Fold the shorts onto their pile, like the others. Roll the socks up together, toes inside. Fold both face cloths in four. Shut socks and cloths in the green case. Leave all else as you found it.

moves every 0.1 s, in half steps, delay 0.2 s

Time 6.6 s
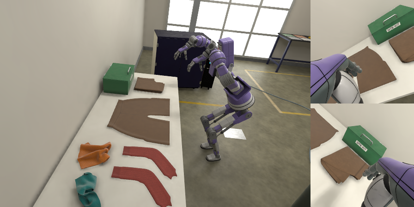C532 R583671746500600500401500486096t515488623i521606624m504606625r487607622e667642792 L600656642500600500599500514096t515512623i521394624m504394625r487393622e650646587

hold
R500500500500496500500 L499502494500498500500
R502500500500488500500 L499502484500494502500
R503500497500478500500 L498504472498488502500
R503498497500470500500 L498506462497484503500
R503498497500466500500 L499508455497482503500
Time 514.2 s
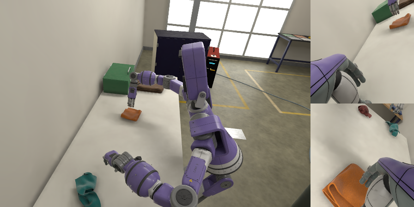C532 R475719591498599516490515402054t515512624i521581626m504581625r488581622e542662586 L466707422490599514560517422040t515480624i521426625m504426626r487425621e541661350

R499476400493504504500i500502500m500498500e522492510 L496492470497484497500
R499478400493504504500e511494506 L496494470497484497500
R497478400495504505500 L496494470497482497500
R497478400495506505500t500499500 L496494470497482497500
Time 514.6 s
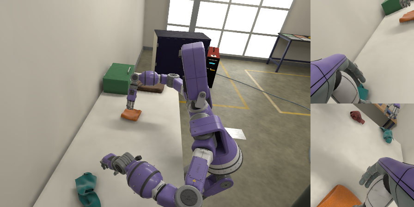C532 R475713570495599512487511401048t515516624i521578626m504579625r488580622e549660589 L465706415491599510570513430040t515480624i521426625m504426626r487425621e544659348

R498476402493508506500 L495492468497482497500
R497474400493508506500t500499500 L493492465497480497500
R496476403493508506500 L493492465497478497500
R493476401493510506500 L492492463497478497500
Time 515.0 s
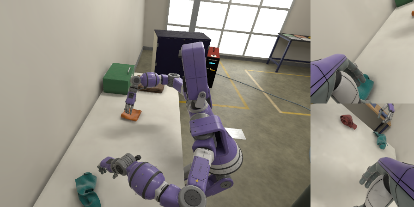C532 R475708550492599509482508402049t515515624i521579625m504579625r488580622e550659590 L464704408493599508579510440040t515480624i521426625m504426626r487425621e547657347

R494476403493510506500e473496489 L493494465497480495500
R493478401495510505500 L493494465497480495500
R491480402495510505500 L491496467497480497500
R491480402493510506500 L491496467495478497500
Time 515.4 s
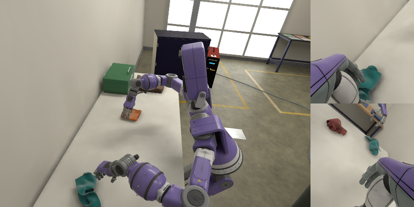C532 R473702526488599506474503403050t515514624i521579625m504579625r488580622e544659587 L463703400496600504589506454040t515480624i521426625m504426626r487425621e549656346

R489480400493512506500 L491498465495478495500
R489484402493510506500 L489496468497480497500
R491488410495508505500 L490498471497482497500
R492490422495508505500e456500466 L493498475497484497500
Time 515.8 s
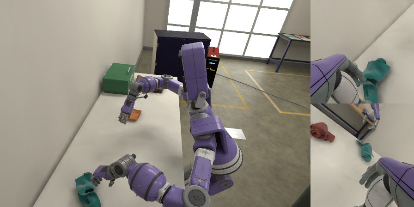C532 R471699506485599503467498406050t515514624i521579625m504579625r488580622e534661581 L461702393498600502595502468040t515480624i521426625m504426626r487425621e549655346

R494492442497506503500e466496473 L494500481498488498500
R496494460497504503500 L495500487500492498500
R497498478
L500498498500498500500
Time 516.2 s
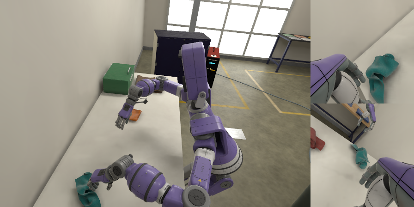C532 R470697493483599501463495407050t515514624i521579625m504579625r488580622e527661576 L459702389500600500597500477040t515480624i521426625m504426626r487425621e549655346

hold
hold
L499504504499494504500
L498510509498488509500
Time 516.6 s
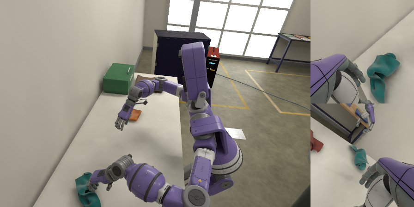C532 R469697491483598501462494408050t515514624i521579625m504579625r488580622e526661575 L459702388500600500598500478040t515480624i521426625m504426626r487425621e549655346

L499518515499480513500
L499524516499474516500
L497526515498474519500
L497528513498474519500
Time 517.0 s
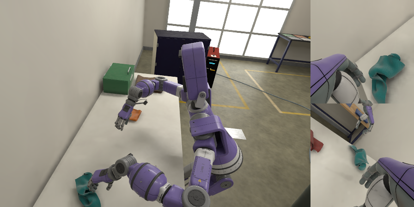C532 R469697491483598500462494408050t515514624i521579625m504579625r488580622e526661575 L459704390493600499599507489040t515480624i521426625m504426626r487425621e549656346

L497532513498474519500e491514504
L496534511498472519500e483516508
L496536509498472521500
L495538507498472519500
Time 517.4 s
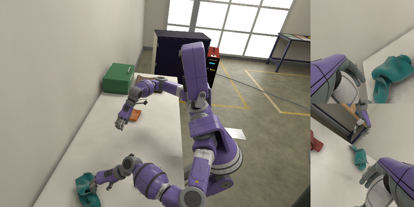C532 R469697491483598501462494408050t515514624i521579625m504579625r488580622e526661575 L458710393480598495598520508040t515480624i521426625m504426626r487425621e548658347

L495540505498472519500
L493542506498474519500
L495544503498474519500
L494544501496472519500
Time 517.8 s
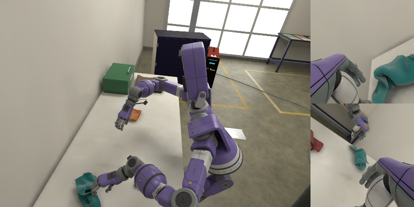C532 R469697492483598501462494408050t515514624i521579625m504579625r488580622e526661575 L456718394469594488590533526040t515480624i521426625m504426626r487425621e544664350

L496548501494472518500
L496552501492474518500
L493552497491476516500
L491546496491480514500e475540534
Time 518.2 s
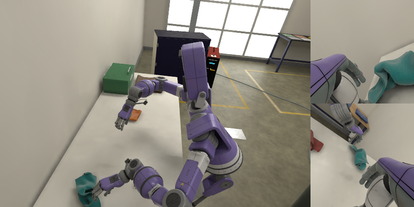C532 R469697492483598501462494408050t515514624i521579625m504579625r488580622e526661575 L455727394460589479579546542040t515480624i521426625m504426626r487425621e538674355

L491536494493488508500
L488524492497494503500
L492512493
L498504498
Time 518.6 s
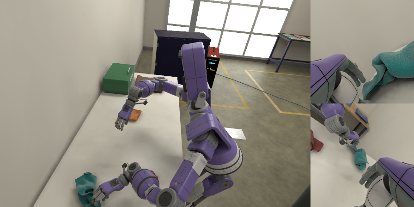C532 R469697492483598501462494408050t515514624i521579625m504579625r488580622e526661575 L453736392456584469569554548040t515480624i521426625m504426626r487425621e534683361

hold
hold
L495500497
L491502494
L488502490
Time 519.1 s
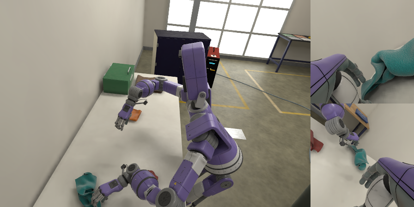C532 R469697491483598500462494408050t515514624i521579625m504579625r488580622e526661575 L452737392456584469569554548040t515480624i521426625m504426626r487425621e533684362

L488502490
L488500492
L491500496
L495500497
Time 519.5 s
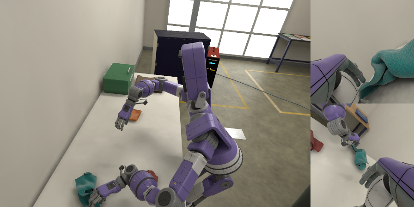C532 R469697492483598501462494408050t515514624i521579625m504579625r488580622e526661575 L450737390456584469569554548040t515480624i521426625m504426626r487425621e533684362

hold
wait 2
L500500500t500497500i500503500m500504500r500503500
L498500498t500495500i500505500m500506500r500505500
Lt500495500i500505500m500506500r500505500
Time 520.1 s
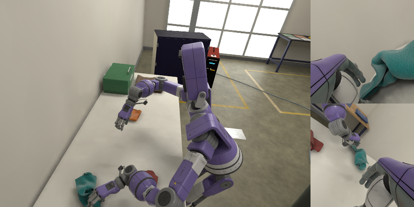C532 R469697492483598501462494408050t515514624i521579625m504579625r488580622e526661575 L449737389456584469569554548040t515480624i521426625m504426626r487425621e533684362

Lt500496500i500505500m500506500r500505500
Lt500496500i500505500m500506500r500505500
L500502502t500496500i500505500m500506499r500505500
Lt500496500i500505500m500506499r500505500
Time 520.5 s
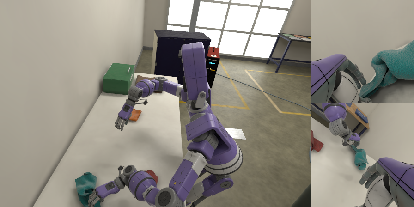C532 R469697491483598501462494408050t515514624i521579625m504579625r488580622e526661575 L448737389456584469569554548028t515475624i521431625m504433626r487431621e533683362

Lt500496500i500505500m500505500r500505500
Lt500496500i500505500m500504500r500505500
Lt500496500i500505500m500505500r500505500
L500502500t500495500i500505500m500505500r500505500
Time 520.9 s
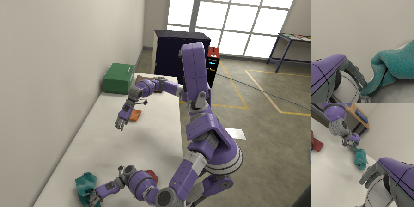C532 R469697492483598500462494408050t515514624i521579625m504579625r488580622e526661575 L448738389456584469569554548016t515471624i521438625m504441625r487437622e533684363

Lt500495500i500506500m500505500r500505500
Lt500495500i500506500m500505500r500505500
Lt500495500i500506500m500505500r500505500
Lt500494500i500506499m500506500r500505500
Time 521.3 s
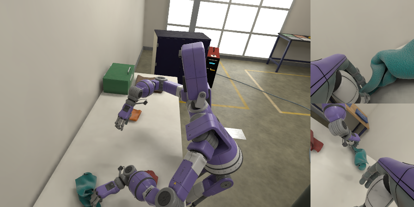C532 R469697492483598501462494408050t515514624i521579625m504579625r488580622e526661575 L448738389456584469569554548005t515465625i521444626m504446625r487444622e533684363

Lt500492499i500506498m500506499r500505500
Lt501489497i500506498m500505498r500505500
L500502498t503474490i498514494m500509495
Lt505463482i497521490m501512493
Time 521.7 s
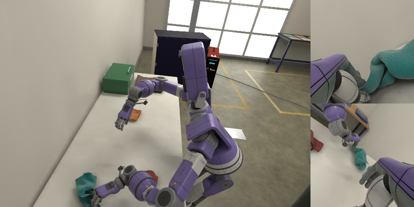C532 R469697492483598500462494408050t515514624i521579625m504579625r488580622e526661575 L448738389456584468569554548001t514465626i521449626m504449627r487450622e533684363

Lt506459479i498524488m502513492
hold
hold
hold
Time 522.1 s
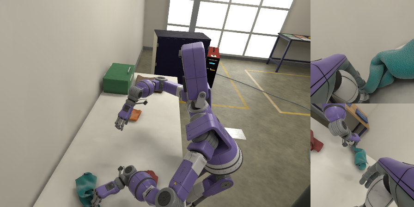C532 R469697491483598500462494408050t515514624i521579625m504579625r488580622e526661575 L448738389456584469569554548000t514462625i521450625m502451626r487453622e533684363

R499500504496506499500t500497500i500503500m500503500r500503500 L499484504502502500500
R499500506489512496500t500491500i500509500m500509500r500509500 L497466507502504500500
R500498510482518494500t500490500i500509500m500510500r500509500 L494448509502506498500
R501498514478522492500t500493500 L492438512503508495500
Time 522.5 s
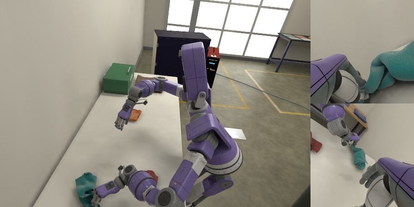C532 R469697492483599499460492409053t515513624i521581626m504581625r488582622e526661575 L448736390456584470569554548000t514461625i522450625m502451626r487453622e533683362

R499498515476522491500 L492430512503510493500e500460482
R499500515476522491500 L491430514503512493500e500458482
R499500515476524491500 L490430512505514493500
R501500514476524493500 L488432513505514493500
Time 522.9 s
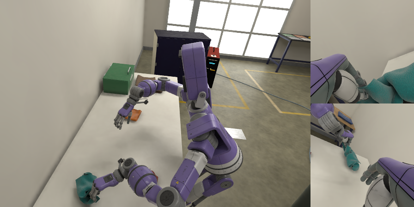C532 R469696494488598485446481418070t515504624i521589626m504589625r488589622e531663579 L447723392457586474574551544000t514461625i522450625m502451626r487454622e533678359

R501500512476524493500 L490430512503514493500
R501500512476524491500 L491430516503514493500
R501500514476522491500 L491432516505514493500
R501500514474522491500 L492432518505514493500
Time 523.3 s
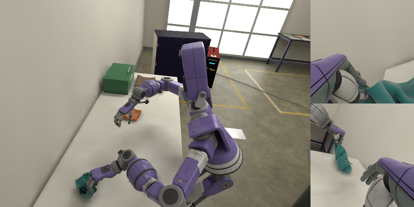C532 R469696496490595470431472433070t515504624i521589626m504590625r488589622e538665583 L445709395459589480581546538000t514461625i522450625m502451626r487454622e533670356

R501500514474524491500 L496430519503514493500e495470495
R501500512476524493500 L498432521501512496500e491468498
R501500514478522492500 L497434523501512496500
R502500512478522492500 L497434525501512496500
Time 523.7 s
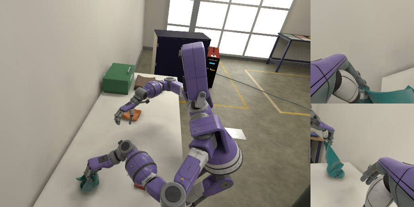C532 R470696498490589455419466451070t515504624i521589626m504590625r488589622e544666586 L444695399462591486586541530000t514461625i522450625m502451626r487454622e533665355

R502502512476522491500 L498434527501512494500
R502502512476522491500 L500434529501512494500
R501502514476522493500 L498436529503512495500
R501502512476524493500 L498438531503512495500
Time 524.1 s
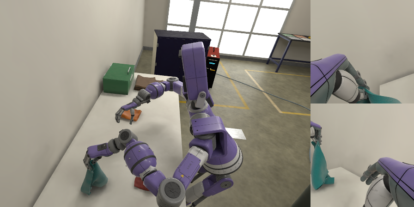C532 R470696500487581443411465471070t515504624i521589626m504590625r488589622e550667588 L443681405464593490590537523000t514460625i522450625m502451626r487454622e530659356

R502500512476524491500 L499436533501514496500
R502500512476524491500 L502438536501514494500e477470515
R502502512476524491500 L502442536501512494500
R502502512476524491500 L500444539501512496500
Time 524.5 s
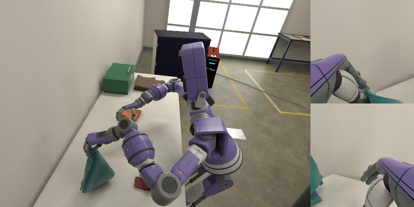C532 R470695503481571432406467492070t515504624i521589626m504590625r488589622e555669590 L443668412466594494593534515000t514460625i522450625m502451626r487454622e525655359

R502502512476524491500 L500450541501512496500
R502502510476524491500 L503452544501510496500
R502502512474524491500e522526495 L506454550501508496500
R502500512474524493500 L509456551500508498500
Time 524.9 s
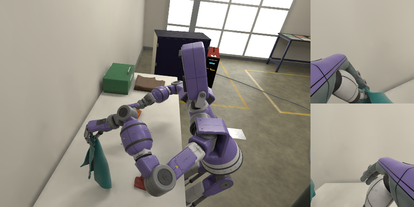C532 R470695505473560425405474514070t515504624i521589626m504590625r488589622e560674590 L444657420470595498595530507000t514460625i522450625m502451626r487454622e520650363

R502502512476524493500 L512458555500508498500
R502502510476522491500 L514458556500508498500
R502502508476522491500 L514464556500506498500e473472538
R502502510476522493500 L515466560500506498500e476466540
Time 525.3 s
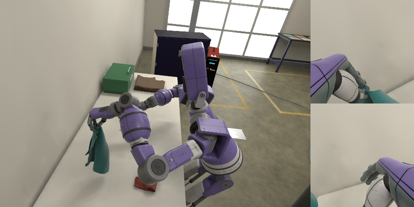C532 R470695507462548421407483534070t515504624i521589626m504590625r488589622e565680588 L446648431472596499596528502000t514460625i522450625m502451626r487454622e513645371

R504502509480520494500 L514472556501506496500
R504500507482518494500 L512476548502506498500
R501500504487514495500 L509484535500506498500
R500500502491508496500 L507488523
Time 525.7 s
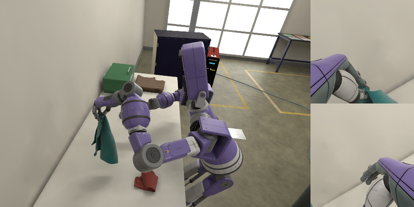C532 R470695509453538420413495549070t515504624i521589626m504590625r488589622e570687585 L449641443474596501596526498000t514460625i522450625m502451626r487454622e508639379

R500500502496504499500 L503494514
hold
hold
R500500498
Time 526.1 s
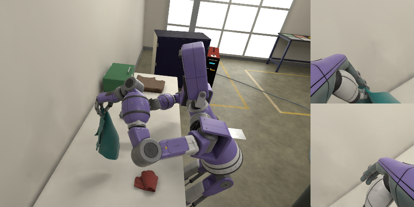C532 R470695510449534421416500554070t515504624i521589626m504590625r488589622e571691583 L450639448474597501596526496000t514460625i522450625m502451626r487454622e505637383

hold
hold
hold
hold
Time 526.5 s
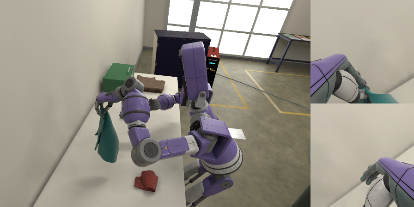C532 R470695510449534421416500554070t515504624i521589626m504590625r488589622e571691583 L450639447474597501596526496000t514460625i522450625m502451626r487454622e505637383

hold
hold
hold
hold
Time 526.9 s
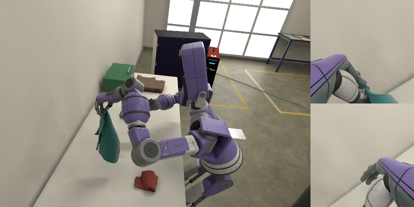C532 R470695510449534421416500554070t515504624i521589626m504590625r488589622e571691583 L450639447474597501596526495000t514460625i522450625m502451626r487454622e505637383

hold
hold
hold
hold
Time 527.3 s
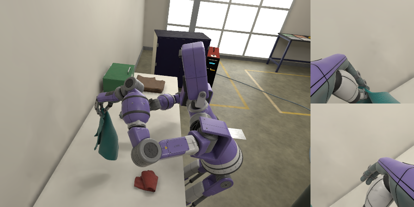C532 R470695510449534421416500554070t515504624i521589626m504590625r488589622e571691583 L450639447474597501596526496000t514460625i522450625m502451626r487454622e505637383

hold
hold
hold
hold
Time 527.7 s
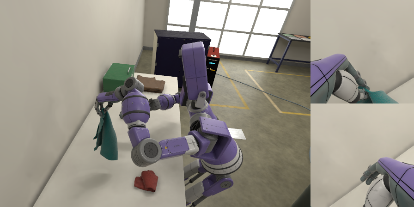C532 R470695510449534421416500554070t515504624i521589626m504590625r488589622e571691583 L450639447474597501596526496000t514460625i522450625m502451626r487454622e505637383

hold
hold
hold
hold
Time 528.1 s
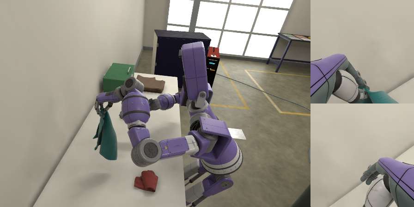C532 R470695510449534421416500554070t515504624i521589626m504590625r488589622e571691583 L450639447474597501596526496000t514460625i522450625m502451626r487454622e505637383

hold
hold
hold
hold
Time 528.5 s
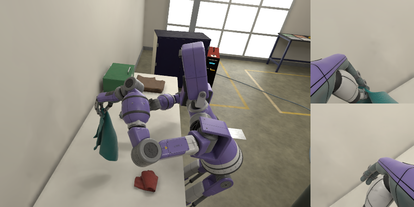C532 R470695510449534421416500554070t515504624i521589626m504590625r488589622e571691583 L450639447474597501596526496000t514460625i522450625m502451626r487454622e505637383

hold
hold
hold
hold
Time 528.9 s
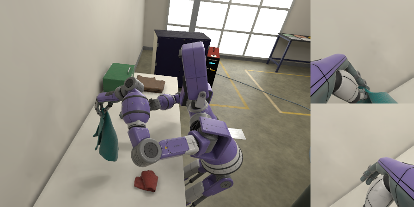C532 R470695510449534421416500554070t515504624i521589626m504590625r488589622e571691583 L450639447474597501596526496000t514460625i522450625m502451626r487454622e505637383

hold
hold
hold
hold
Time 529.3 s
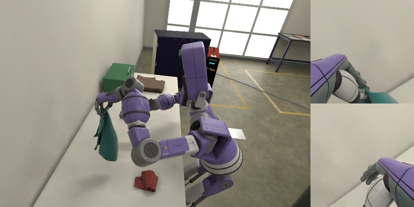C532 R470695510449534421416500554070t515504624i521589626m504590625r488589622e571691583 L450639447474597501596526496000t514460625i522450625m502451626r487454622e505637383

hold
hold
hold
L500500502500508500500
L501500506498516502500
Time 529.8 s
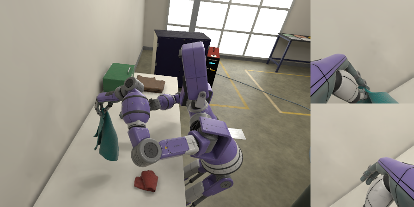C532 R470695510449534421416500554070t515504624i521589626m504590625r488589622e571691583 L450639447474597501596526496000t514460625i522450625m502451626r487454622e505637383

L502500508498522502500
L502500510498528502500
L501500512498530502500
L501500512497532503500
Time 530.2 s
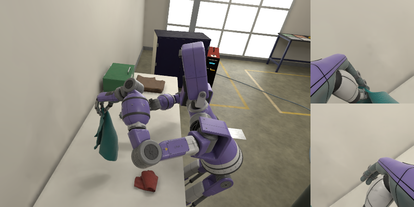C532 R470695510449534421416500554070t515504624i521589626m504590625r488589622e571691583 L450639449473596503595527486000t514460625i522450625m502451626r487454622e506638382

L501500512497532503500
L500500510499532504500
L500500510499530504500
L501500512498532502500
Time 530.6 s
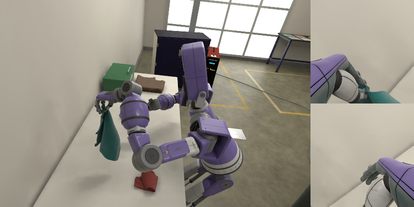C532 R470695510449534421416500554070t515504624i521589626m504590625r488589622e571691583 L450639451472596507589528464000t514460625i522450625m502451626r487454622e507641380

L501500512497532503500
L501500512497532503500
L501500512498530502500
L501500512499530504500
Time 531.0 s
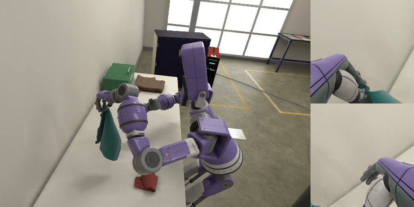C532 R470695510449534421416500554070t515504624i521589626m504590625r488589622e571691583 L450639454472595511578529445000t514460625i522450625m502451626r487454622e507643378

L501500512497532505500e500500500
L501500512495532503500e497500505
L501498512495530505500
L503502514493528506500
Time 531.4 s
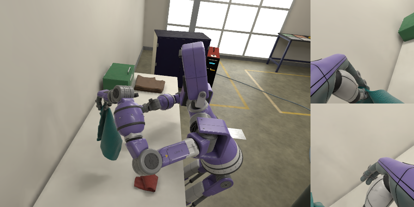C532 R470695510449534421416500554070t515504624i521589626m504590625r488589622e571691583 L450639457473595516562530428000t514459625i522450625m502451626r487454622e507645379

L502500512491528506500
L501500512489530506500m503512494
L501500512489530506500
L501500514491528508500
